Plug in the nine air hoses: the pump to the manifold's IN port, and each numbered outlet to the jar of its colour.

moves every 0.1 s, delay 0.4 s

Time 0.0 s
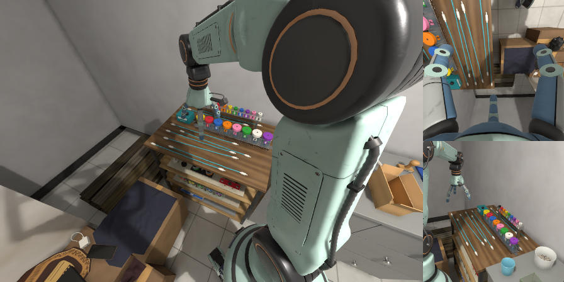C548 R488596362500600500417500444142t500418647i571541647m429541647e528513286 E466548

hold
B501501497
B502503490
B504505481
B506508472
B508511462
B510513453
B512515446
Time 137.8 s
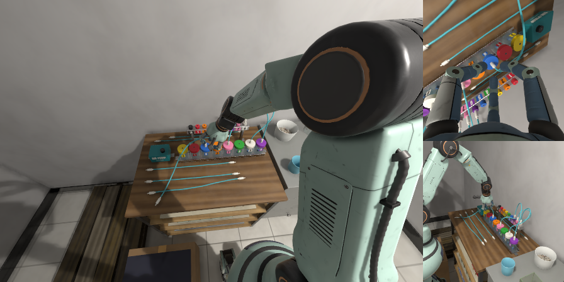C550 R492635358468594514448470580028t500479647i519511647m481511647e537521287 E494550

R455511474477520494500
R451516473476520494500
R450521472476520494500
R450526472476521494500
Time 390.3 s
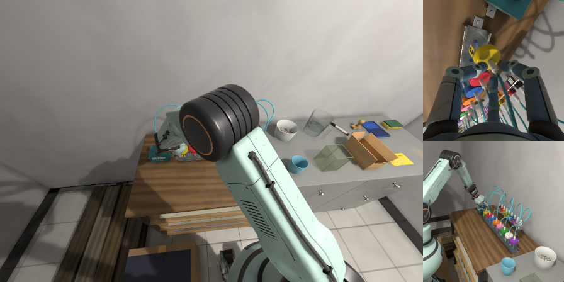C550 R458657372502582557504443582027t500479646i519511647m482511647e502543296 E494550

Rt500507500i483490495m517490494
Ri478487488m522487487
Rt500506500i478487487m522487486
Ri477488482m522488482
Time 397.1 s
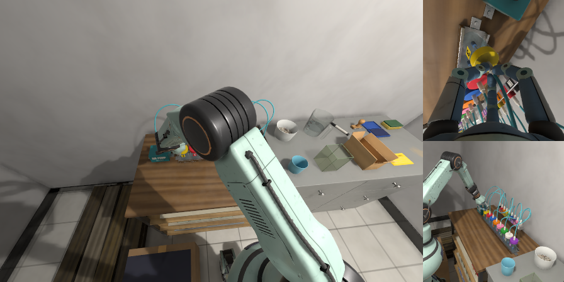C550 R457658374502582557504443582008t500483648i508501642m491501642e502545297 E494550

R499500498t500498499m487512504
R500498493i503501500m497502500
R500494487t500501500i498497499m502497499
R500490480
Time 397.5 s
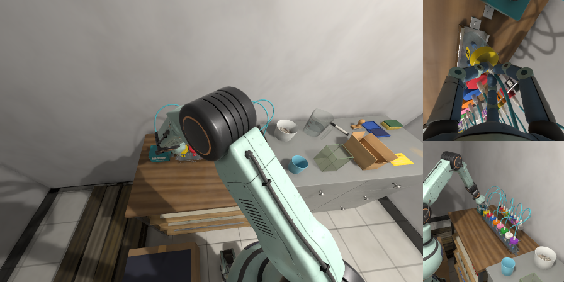C550 R457658374502582557504443582019t500479647i514508645m486508645e502545297 E494550

R500487473
R500484468500499499500
R502481466500498498500
R509479466499494497500
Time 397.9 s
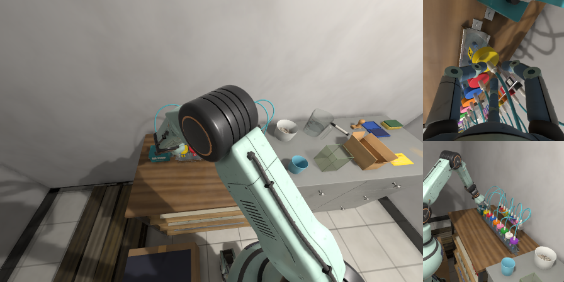C550 R457656370502582557504443582030t500478646i520512647m480512647e502541294 E494550

R515479470499491496500
R511486482499493497500m501500500
R504496494
hold
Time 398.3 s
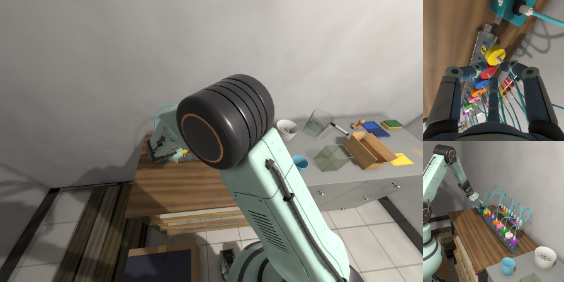C550 R458648356501582558501442582028t500479646i519511647m481511647e506531284 E494550

hold
hold
hold
R517490492500492496500t500487501i510506500m489506500
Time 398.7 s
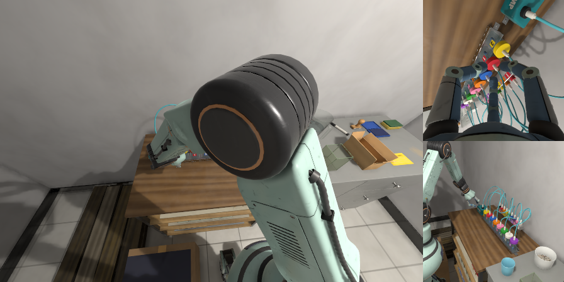C550 R461643349499582557492443582027t500479646i519511647m482511647e510527281 E494550

R535480484499483492500t500476501i521512500m479512500
R546477484499480491500t500467500i529517500m470517500
R549482488499479490500t500464499i533519499m467519499
R546492492498479490500t500463499i534519499m466519499
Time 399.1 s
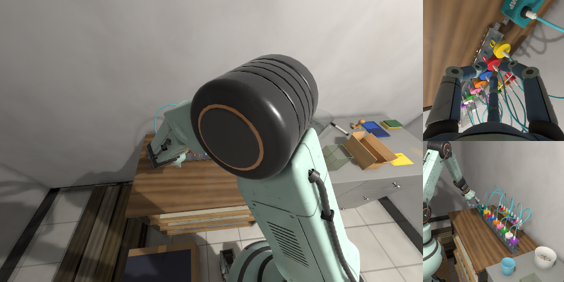C550 R462643349499582557490444582028t500478646i519511647m481511647e513525279 E494550

R541500495498480490500t500476500i524514499
R530506497499485492500m487507499
R519508498499490495500t500496499
R509506499499495497500
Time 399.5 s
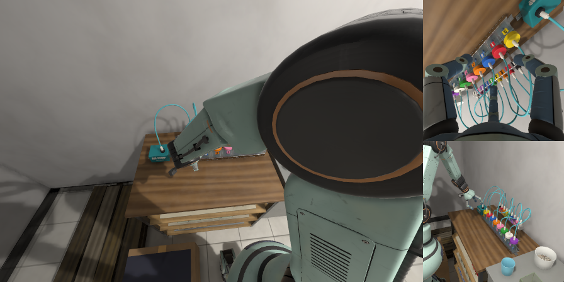C550 R482634343493583555458448574107t500438647i553530648m447531648e530515271 E494550

hold
R500501500t500499500
hold
hold
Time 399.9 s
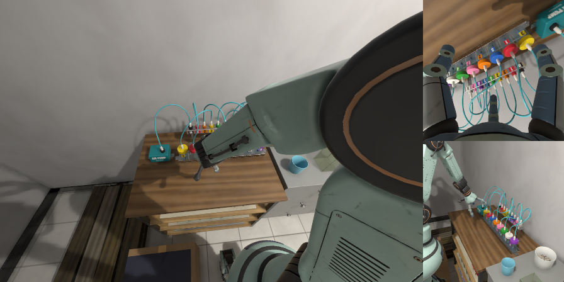C550 R493636342490585551438454564142t500419647i571541647m429541646e535514270 E494550

hold
hold
hold
hold
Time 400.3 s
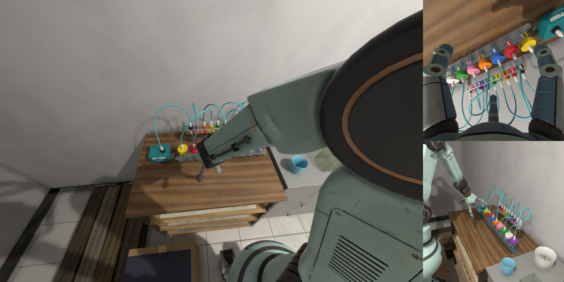C550 R494637342491585551438455564142t500418646i571541647m429541647e535514270 E494550

hold
hold
hold
hold
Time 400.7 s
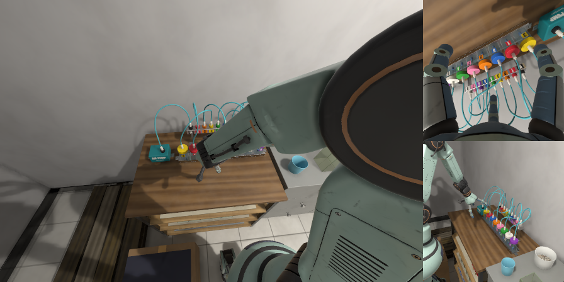C550 R494637342491585551438455564142t500418646i571541647m429541647e534514270 E494550

hold
